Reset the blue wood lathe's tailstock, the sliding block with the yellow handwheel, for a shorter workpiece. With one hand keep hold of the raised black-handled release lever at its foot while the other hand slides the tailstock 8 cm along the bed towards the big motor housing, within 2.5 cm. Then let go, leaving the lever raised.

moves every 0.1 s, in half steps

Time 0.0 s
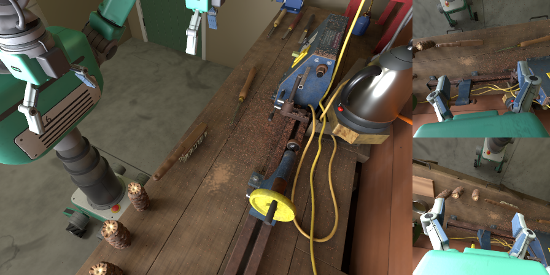C551 R433578330500600500540500592116e374534271 L499574387500600500540500592116e460539460

R498498499 L497498501
R509504496499500497500 L500500491499500497500
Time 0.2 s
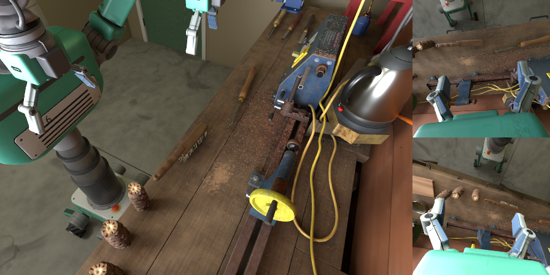C551 R433578330500600500540500592116e374534271 L499575387500600500540500592116e460539460

R525514491499502493488 L506504476498500495500
R547526485499502486500 L515512456496502491500
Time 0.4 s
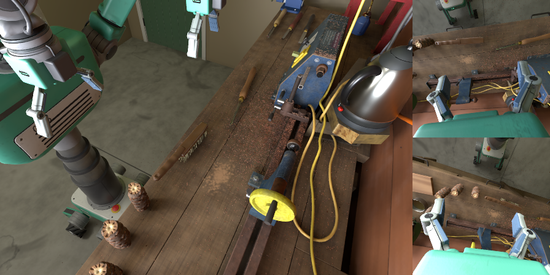C551 R438580329503600499541499591116e375534271 L500576383503600499540500592116e460539458

R569536478499502481471e526514494 L523520437494502490494
R580542475498504478500e532518492 L527522430493502487500
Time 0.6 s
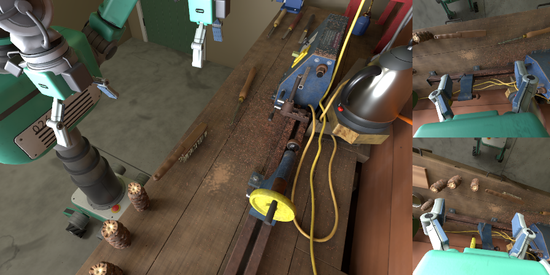C551 R446585327511599499541497591114e377535270 L503578376506600497541500591110e462540454

R582546475497504476460e531518494 L530524430493502484497
R581544476497504473462e529516498 L528524433491504484500
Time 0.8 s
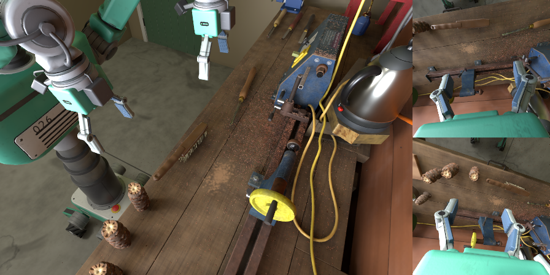C551 R455590324519598497542494590072e380537270 L507581368512599494542500591107e463540449

R581544481497504473469e530516500 L526524432491504484497
R581544481497504473500e531516501 L528526433492502482500
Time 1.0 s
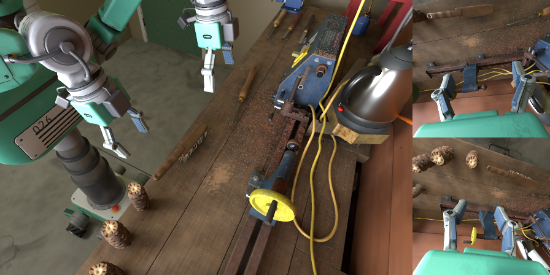C551 R464596322528596496543491590053e383539270 L510584361518598491543501590104e464541444

R582546479498504471479e530516503 L529530434492502482496
R584544480497504469500e529514505 L530530437492504482500
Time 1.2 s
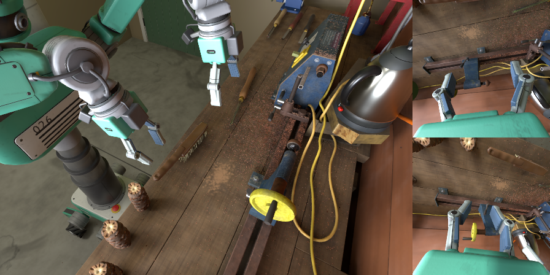C551 R474601320538592495543488589036e386540270 L513588354524596488544500590100e465542439

R582544483497506469494e532514508 L532530438490504481500
R581544485498506467500e533514511 L531532439488504480500
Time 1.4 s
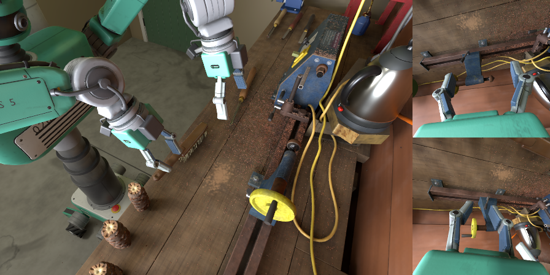C551 R481605318545589493544485589034e390542271 L516591349529595486545500589100e466544434

R579546484497506464500e534512517 L532536442488504480500
R576544487495506463500e535510524 L534538443489504478500
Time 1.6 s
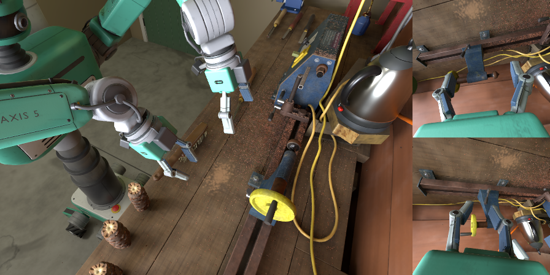C551 R492611316558581490543479588034e393543273 L521596340537591480547500589100e467546430

R569542490497506464500e538512530 L534540446487504477500
R556534494497504469500 L530536455488504480500
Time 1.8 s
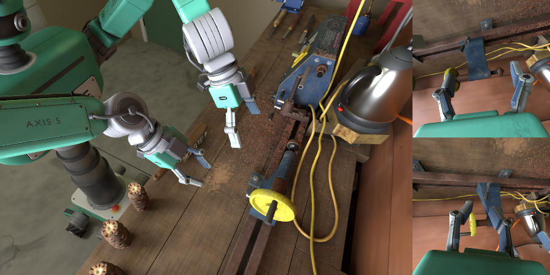C551 R499616315568573488542475587034e397544276 L525601334543587476548500588100e468548427

R539524499497502476500 L522528469491502484500
R522512501499502486500 L511516483495502488500
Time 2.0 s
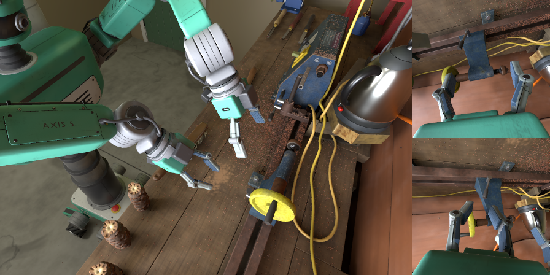C551 R503618315572568487541473587034e400545279 L527603332547584474548500588100e468549424

R506502501499500493500 L503504495
hold
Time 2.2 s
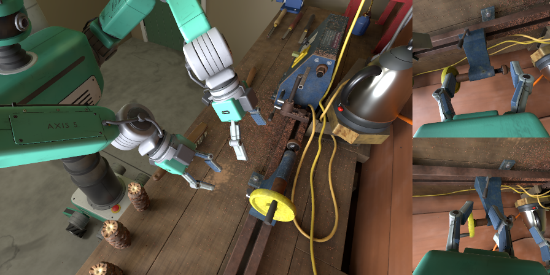C551 R504619315574566487540472587034e400545279 L528604331549583473549499587100e468549424

R497496501
hold
hold
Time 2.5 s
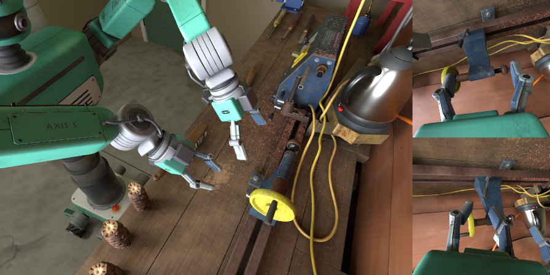C551 R504619315574566487540472587034e400545279 L527604331549583473549499587100e468549424

R497496501
R497494501 L496494503
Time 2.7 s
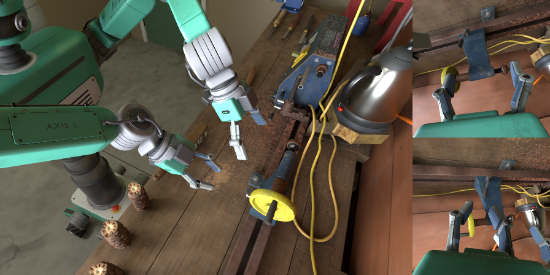C551 R504619315574566487540472587034e400545279 L528604331549583473549500587100e468549424

R497494501500502500500
hold
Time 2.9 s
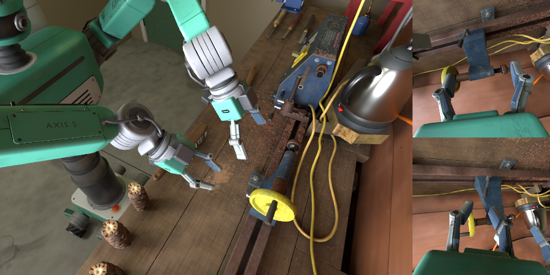C551 R504619315574566486541472587034e400545279 L527604331549583473549500587100e468549424

R497496501
hold
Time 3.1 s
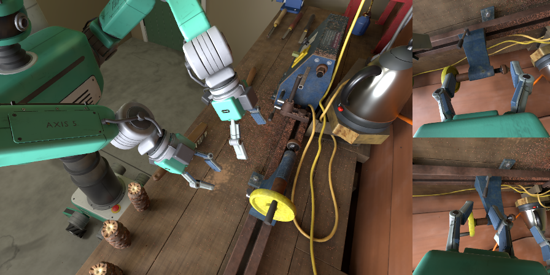C551 R504619315574566486541472587034e400545279 L527604331549583473549500587100e468549424

R502500501499500497500 L499500497498498499500
R518510501499500493500 L509514487496500495500
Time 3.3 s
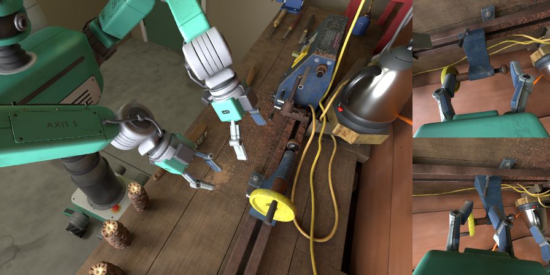C551 R504619315575565486541472587034e400545280 L528604330549583473548500587100e468549424

R538524498498500487500 L522532476496500491500
R557540495496500482500 L538550464495500488500
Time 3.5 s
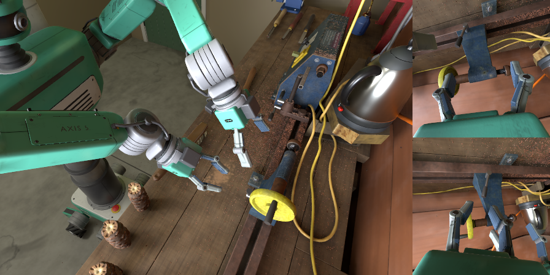C551 R510622314578561485539471587034e404547280 L531609327552580471548500587100e469551421

R566548495496502475500 L545558456493500487500
R566548495496502470500 L546562457492500489500
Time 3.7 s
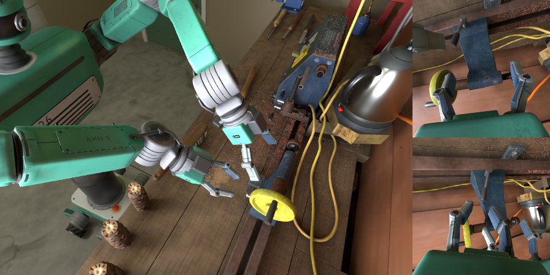C551 R517628314583553484537468587034e410554281 L536616322556577470549500587100e471556416

R561542497497502473500 L545558463494500490500e515554451
R551536498498500483500 L538550473495500493500e514550458
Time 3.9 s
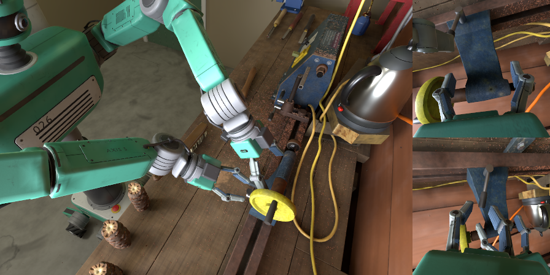C551 R524633313587545483535466588034e416561281 L542623318558575468548500587100e472561411

R539528499 L529538480e513546468
R528520499499500497500 L520524488
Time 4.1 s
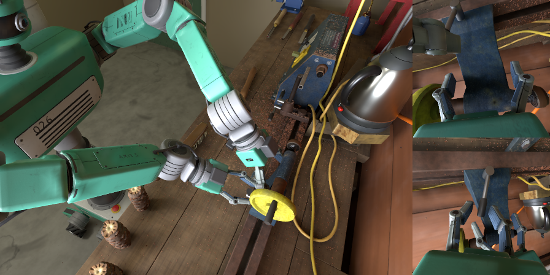C551 R528636313588544483534466588034e419566282 L545627316558574468549500587100e473565408

R516512500 L512514495
R506504501 L503506499
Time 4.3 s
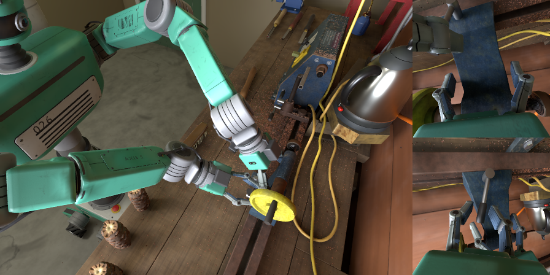C551 R530638313588544483534466588034e421569283 L546628316558574467548500587100e474568407

L497500501
hold
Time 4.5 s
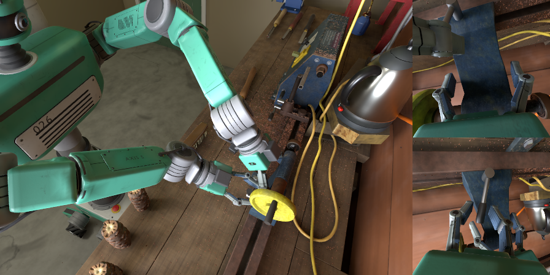C551 R530638313588544483534466588034e421569283 L546629316559574467549500587100e474568406

R496498500500500500466 L497496501500500500460
L497496501500500500460
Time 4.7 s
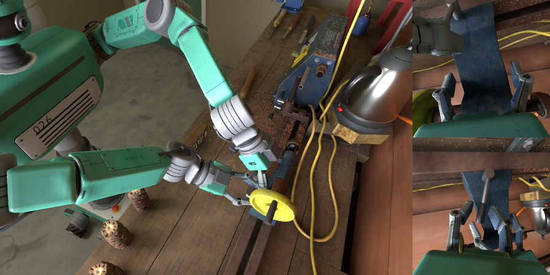C551 R530638313588544483534466588033e421569283 L546628316558574467549500587100e474568406

L497496501500500500460
hold
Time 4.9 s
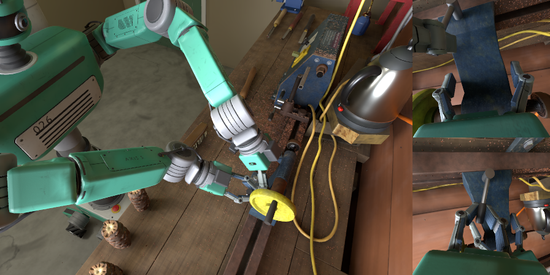C551 R530638313588544483534466588009e421569283 L546628316558574467549500587098e474568406

R497496501
L497498501500500500460
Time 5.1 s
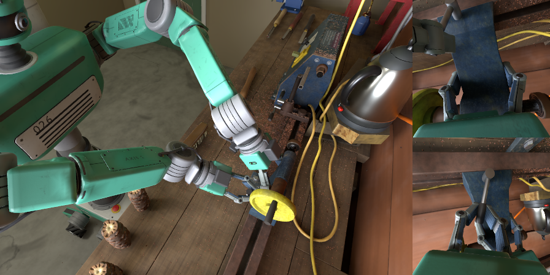C551 R530638313588544483534466588009e421569283 L546628316558574467549501587078e474568407

L496498500501500498490
L496498500504500497490
L496498500504500497490
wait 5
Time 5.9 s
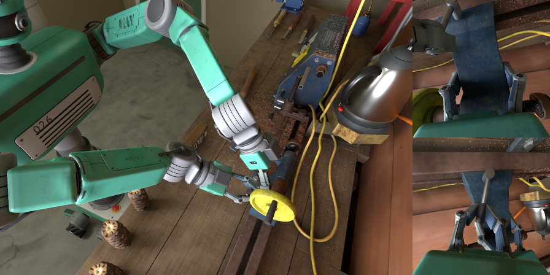C551 R530638313588544483534466588009e421569283 L546628316558574466549501587078e475568407

R505496512 L502498513
R512496525 L511498529
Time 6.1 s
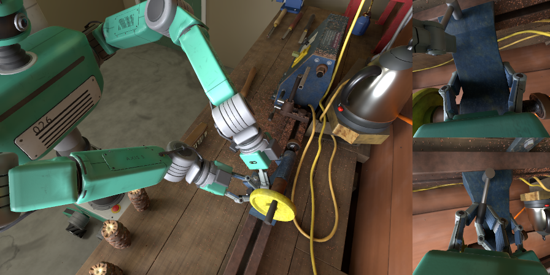C551 R531638313588544483534466588009e422569283 L547628316558574466549501587078e475568408

R519496545 L523498549
R526496560 L532498566
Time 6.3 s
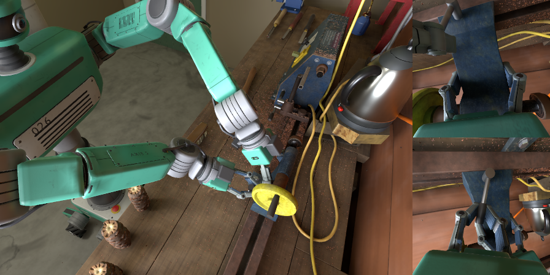C551 R533638317588544483534466587008e423570287 L549628320558574466549501587078e476567411

R531496567 L536498575
R530496566 L537498573
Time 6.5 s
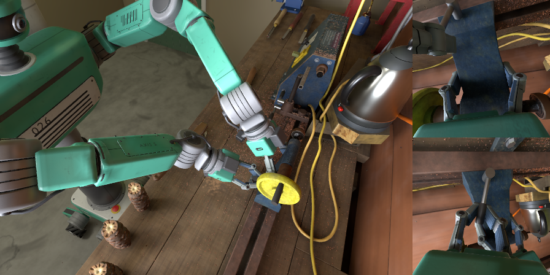C551 R537638323588544482534466587008e426572292 L552628327558574466549502587078e478566416

R523496554 L531498560
R515496540 L521498546
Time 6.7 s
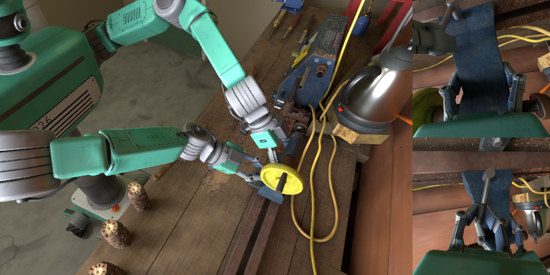C551 R539638328588544482534466588007e428573297 L555628332558574466549502587078e479566420

R504496523 L512498527
hold
